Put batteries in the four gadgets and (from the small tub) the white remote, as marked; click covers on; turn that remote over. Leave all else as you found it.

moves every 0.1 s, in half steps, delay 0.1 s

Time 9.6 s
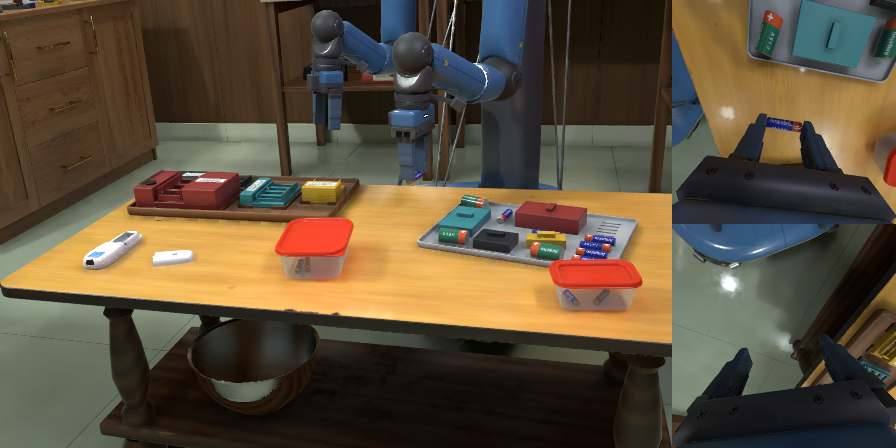C521 R490599679493599491537494407094e539570744 L527603590499600498439498421048e582569643

L383500560502564499500
L383498560502564499500
L383498560502566501500
L383500560501564502500
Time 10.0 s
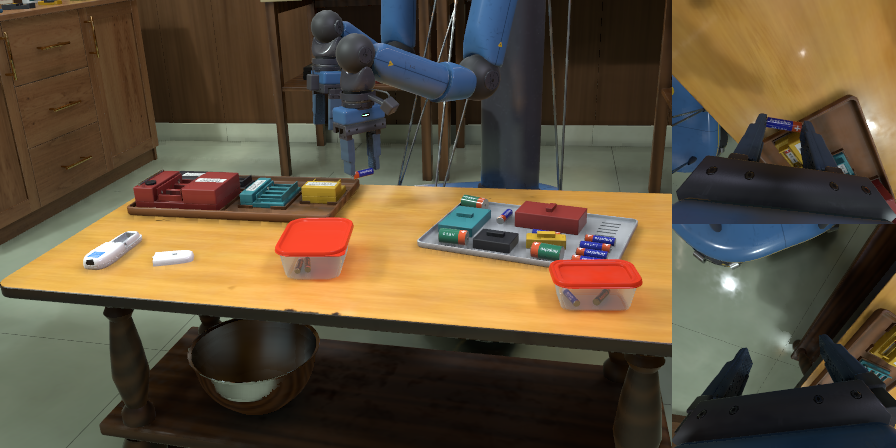C521 R490599679493599491537494407094e539570744 L502603603501600500409500459048e568566640

L383504560499564502500
L385510558500564500500
L390516556502562501500
L410514544501550502500
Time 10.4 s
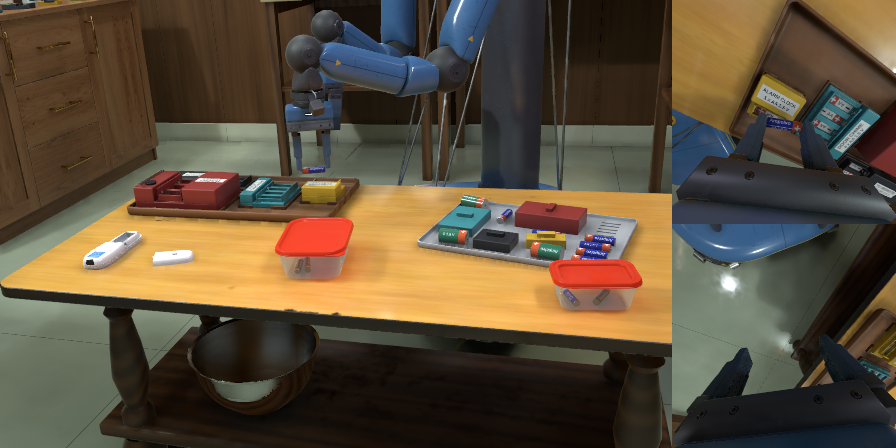C521 R490599679493599491537494407094e539570744 L477605616501600500400501506048e550558640

L435510533499534502500
L467506516499518502500
hold
L500500500
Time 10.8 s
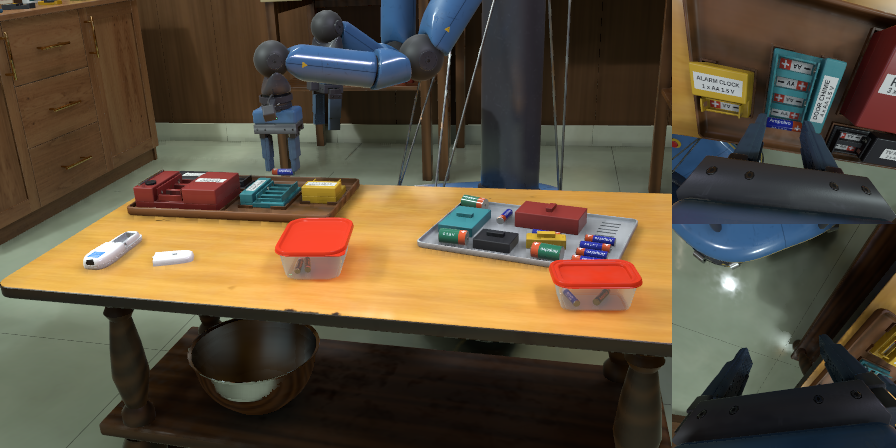C521 R490599679493599491537494407094e539570744 L466607622500600500404500528048e544555641

hold
hold
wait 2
L498510499
L499522498500502500500
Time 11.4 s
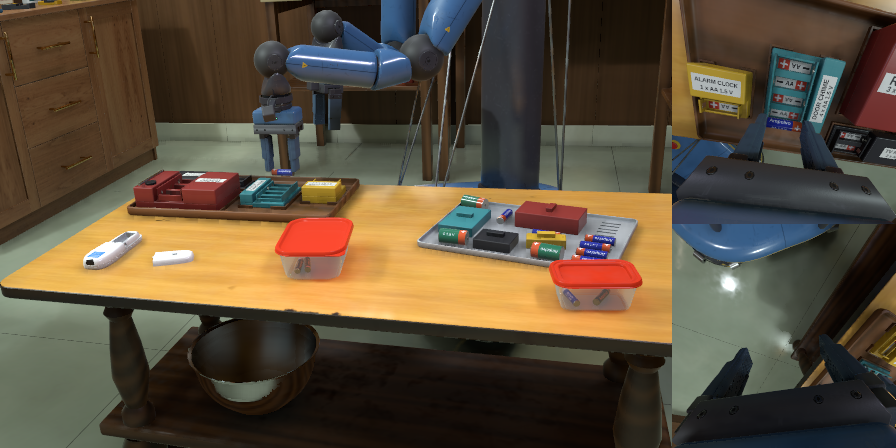C521 R490599679493599491537494407094e539570744 L466607622500600500404500528048e543555641

L499524498
L500520500502500501510
L500510500500500500504
hold
